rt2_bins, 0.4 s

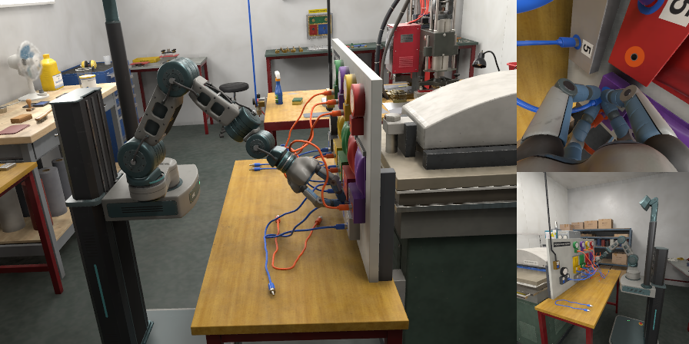R 635 -273 972, 79 -22 -57, 44 -44 78, 8, tips 0 -18 155, 8 0 156, 0 9 156, -20 0 157. Base. Camera 522 -1462 1522, -8 93 -36, 100 6 -7

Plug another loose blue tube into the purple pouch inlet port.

0 134 128 128 128 128 128 255 128 128 128 128 128 128 128 128 128 128 128 128 128 128 128
